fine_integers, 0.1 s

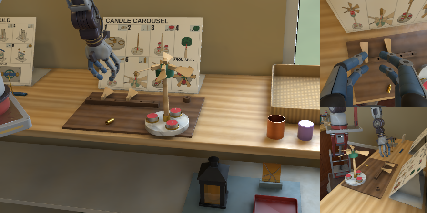R 628 295 131, 28 19 -94, 61 -79 2, 26, tips 18 -21 147, 18 21 146, -18 21 147, -18 -21 146. Base. Camera 59 -1078 731, 44 77 -45, 85 -52 -7
62758,29494,13133,-28437,-9684,-5113,2577,1849,-2094,14671,1842,2083,14650,-1842,2121,14655,-1842,-2085,14647,0,0,0

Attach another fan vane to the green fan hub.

62518,31373,10923,-27387,-10286,-6260,2573,1849,-2088,14713,1842,2055,14688,-1842,2141,14662,-1842,-2147,14684,1,-1,-4
